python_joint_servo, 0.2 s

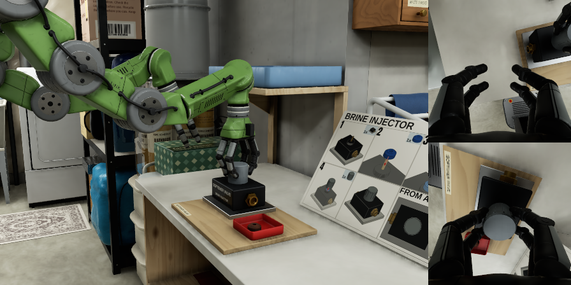R joints -18 36 10 62 127 138 126, 605 -31 112, 0 0 -100, 95 32 0, 34, tips 19 -26 145, 18 24 146, -18 26 146, -18 -26 146. L joints -5 -29 78 67 142 115 -136, 538 159 175, 39 -4 -92, -21 -98 -5, 42, tips 19 29 146, 18 -29 146, -18 -29 146, -18 29 146. Torso joints 744. Base. Camera 108 -1000 403, 40 90 -19, 91 -40 -1
right.servo_j([-0.308, 0.635, 0.174, 1.076, 2.225, 2.408, 2.206])
right.gripper.move(0.034)
right.move_thumb(0.019, -0.026, 0.145)
right.move_index(0.018, 0.024, 0.146)
right.move_middle(-0.018, 0.026, 0.146)
right.move_ring(-0.018, -0.026, 0.146)
left.servo_j([-0.084, -0.501, 1.366, 1.177, 2.478, 2.009, -2.370])
left.gripper.move(0.042)
left.move_thumb(0.019, 0.029, 0.146)
left.move_index(0.018, -0.029, 0.146)
left.move_middle(-0.018, -0.029, 0.146)
left.move_ring(-0.018, 0.029, 0.146)
torso.move(0.744)
base.move(0.000, 0.000, 0.000)

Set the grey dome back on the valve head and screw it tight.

right.servo_j([-0.307, 0.636, 0.171, 1.080, 2.222, 2.412, 2.251])
right.gripper.move(0.035)
right.move_index(0.018, 0.025, 0.146)
right.move_middle(-0.018, 0.028, 0.146)
right.move_ring(-0.018, -0.027, 0.146)
